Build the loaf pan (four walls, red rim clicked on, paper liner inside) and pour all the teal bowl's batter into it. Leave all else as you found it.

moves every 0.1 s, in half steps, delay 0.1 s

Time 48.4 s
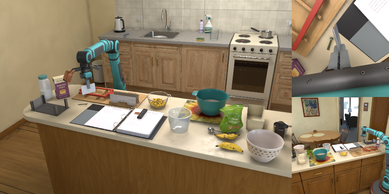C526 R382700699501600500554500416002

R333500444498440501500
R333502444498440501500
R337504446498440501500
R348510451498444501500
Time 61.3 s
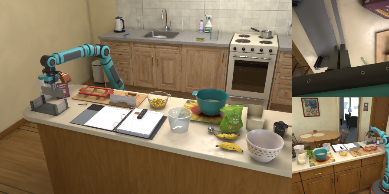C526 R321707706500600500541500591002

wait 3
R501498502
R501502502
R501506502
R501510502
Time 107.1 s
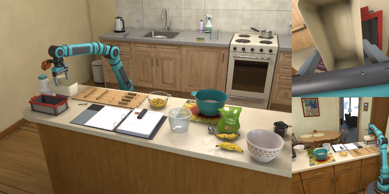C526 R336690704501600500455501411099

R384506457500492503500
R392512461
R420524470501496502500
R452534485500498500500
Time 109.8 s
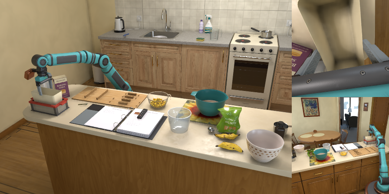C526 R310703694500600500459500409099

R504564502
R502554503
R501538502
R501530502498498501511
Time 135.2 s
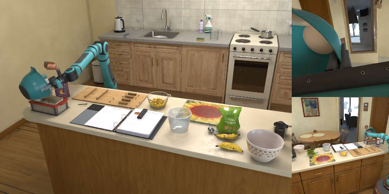C526 R314684664423519440562505422005

hold
hold
hold
hold
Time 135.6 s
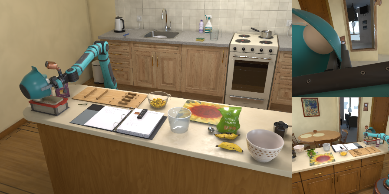C526 R314683664422517439562504422005

R500492507496500505500
R505490511492500510500
R508486514489500512500
R512486516488500514500
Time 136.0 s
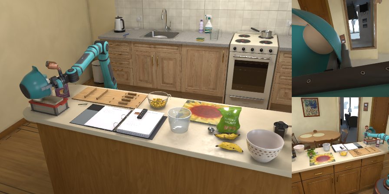C526 R315683665422514439562503422005

R510484517486502512500
R510486517486500512500
R510486515486500512500
R510488515488500514500
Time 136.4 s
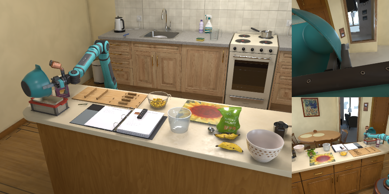C526 R316681667421504438562501421005

R510488515488500514500
R510488515488500514500
R510488517488500514500
R512490516488500514500
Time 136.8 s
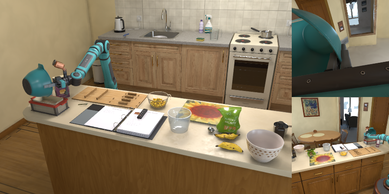C526 R318680669421494439562499421005

R512490516488500514500
R512490516488500514500
R512490516486500512500
R512490516488500511500
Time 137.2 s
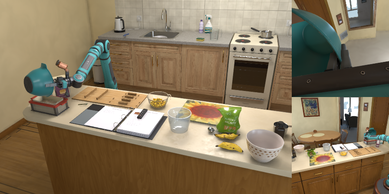C526 R320679672422485439562497421005

R512492516488500511500
R510490515489500512500
R510492515489500512500
R510492515489500512500
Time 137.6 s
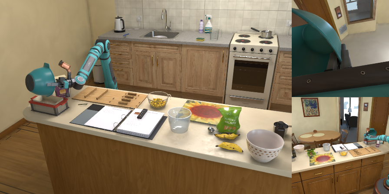C526 R322678674423476441562495422005

R510494515489500512500
R510492515489500512500
R509490516489500512500
R509486516488500511500
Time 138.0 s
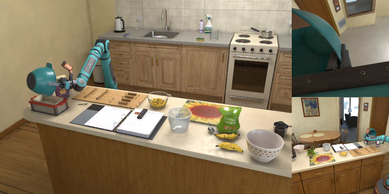C526 R323678676425469442562494422005

R509480516488500511500
R510478515488500511500
R510478515489500512500
R510480515489500512500
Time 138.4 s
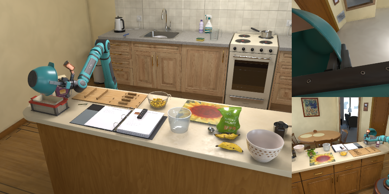C526 R325675678427460445563491423005

R510480515489500512500
R510482515489500512500
R506486513
R503490508
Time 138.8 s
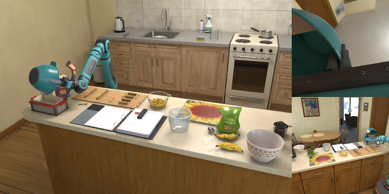C526 R327673680429453448563490423005

hold
hold
R500496503500500503500
hold
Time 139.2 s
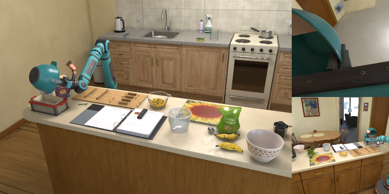C526 R327672680429451448563490423005

R500496503
hold
hold
hold
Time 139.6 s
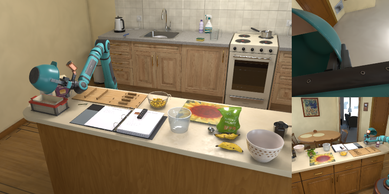C526 R327673680430451449563489423004

hold
hold
hold
hold
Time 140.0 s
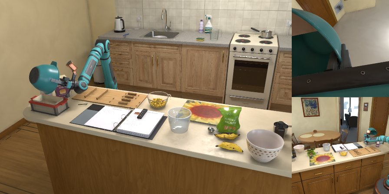C526 R327673680430451449563489423004

hold
hold
hold
hold
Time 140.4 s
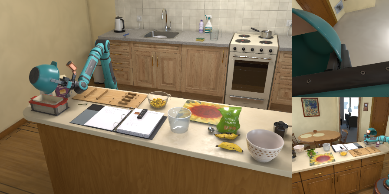C526 R327673680430451449563489423004

hold
hold
hold
hold
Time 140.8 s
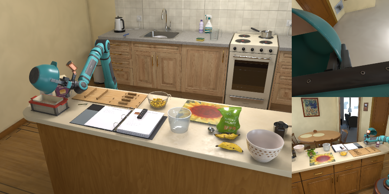C526 R327673680430451449563489423004

hold
hold
hold
hold
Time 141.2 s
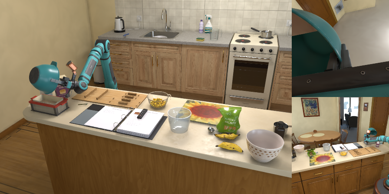C526 R327673680430451449563489423004

hold
hold
hold
hold
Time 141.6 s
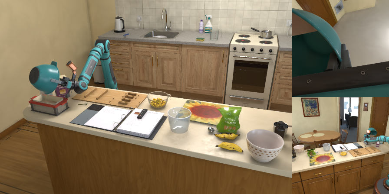C526 R327673680430451449563489423004

hold
hold
hold
hold
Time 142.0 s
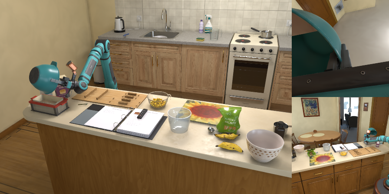C526 R327673680430451449563489423004

hold
R493502493509500496500
R483510483518500487500
R468520469532500475500
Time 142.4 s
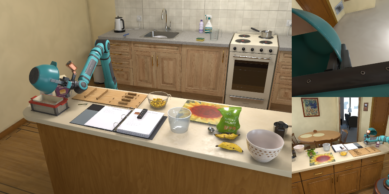C526 R327673680429453448563490423004

R460528460541500468500
R455532453550500463500
R455532451553500460500
R458528451553500460500
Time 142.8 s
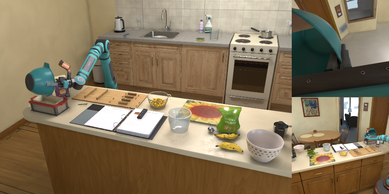C526 R320678673422480441561495421005

R462526453551500461500
R464528457550498463500
R466532458548498464500
R468534461548498461500
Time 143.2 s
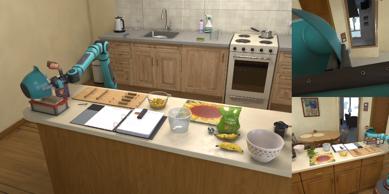C526 R315683666421512440561502421005

R470536465550500460500
R485528469552502459500
R504514475552506459500
R546490485547514459500
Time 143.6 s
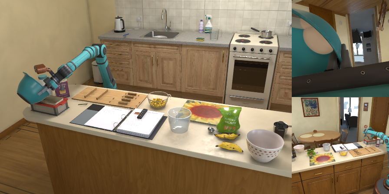C526 R309690659429551451562510422005

R587464498543522460500
R625458514536532460500
R651466530532540463500
R665488543526544464500
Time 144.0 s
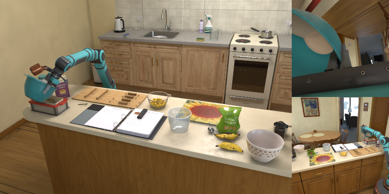C526 R320687658439574471556514418005

R671508551521546468500
R671522555516546471500
R671524558515548472500
R671524555513546474500
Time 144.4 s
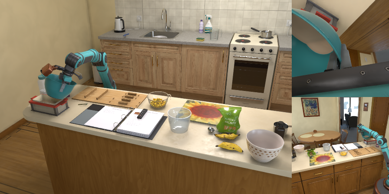C526 R350688666453588497534515407005

R673522551512546475500
R674518549510544476500
R675514548508542480500
R676510545506540481500
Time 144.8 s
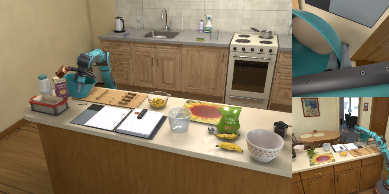C526 R378692673469594512511516402005

R678506541503540480500
R677504536502540482500
R676504535502540482500
R676504535502540482500
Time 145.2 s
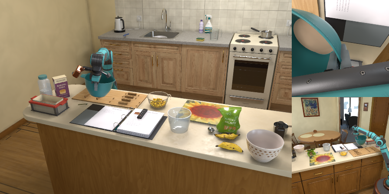C526 R407694679483597518491517402005

R676502535500538483500
R675500533500538483500
R672500533500538483500
R651502530501534484500
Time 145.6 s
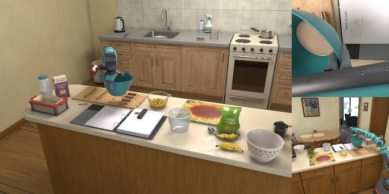C526 R435695684497598519471518406005

R621500525501526487500
R579498518501518492500
hold
R515498507
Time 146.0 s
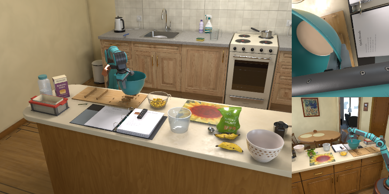C526 R455695687507598518460520411005

hold
R501498504502500499500
R499496506502500496500
hold
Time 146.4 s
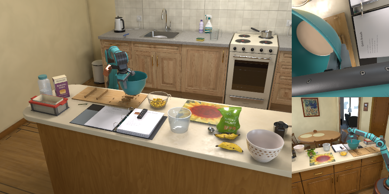C526 R456696687507598518459520411005

hold
hold
hold
B499504500
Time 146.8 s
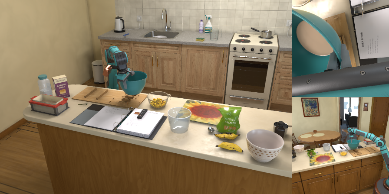C526 R456696687508598519459520411005

B498512500
B497521500
B496529500
B494536500
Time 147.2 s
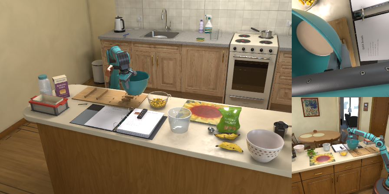C526 R461696685508598519459520411005

B493544500
B492551500
B491557500
B490562500
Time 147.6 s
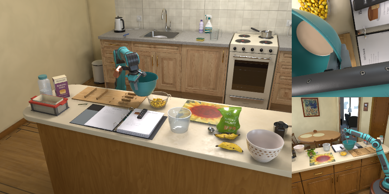C526 R477696679508598519459520411005

B489567500
R500494503 B489571500
B488574500
B488576500
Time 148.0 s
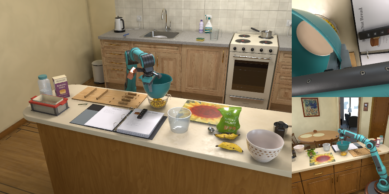C526 R503696669508598519459520411005

B488578500
B488578500
B488577500
B488575500
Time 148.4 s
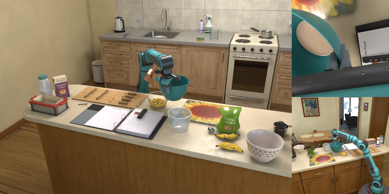C526 R528696659508598519459520411005

B488573500
B488570500
B489566500
B491561500
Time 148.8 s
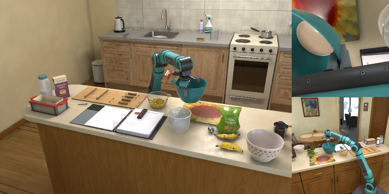C526 R558696647508598519459520411005

B492555500
B492548500
B493541500
B495533500
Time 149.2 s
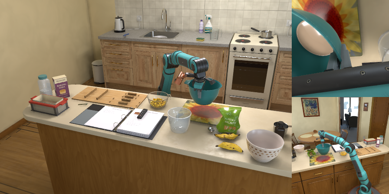C526 R578696639508598519459520411005

B496525500
R498496504503500498500 B497517500
B499509500
hold
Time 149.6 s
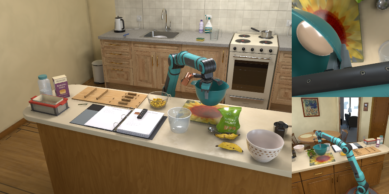C526 R587696636508598519459521411005

hold
hold
R502494503
hold
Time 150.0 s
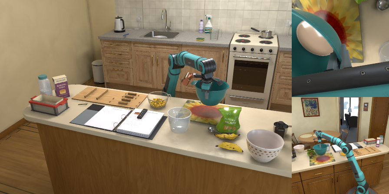C526 R587696636509598519459521411005

hold
hold
R500520503
R501548504
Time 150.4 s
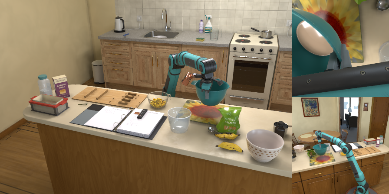C526 R587696636509598519459521411005

R501578504
R500588507
R500578507
R500558507
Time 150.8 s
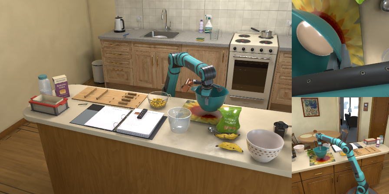C526 R587707636509598519459521411005

R499536506
R501526504500500500533
R500514503
hold
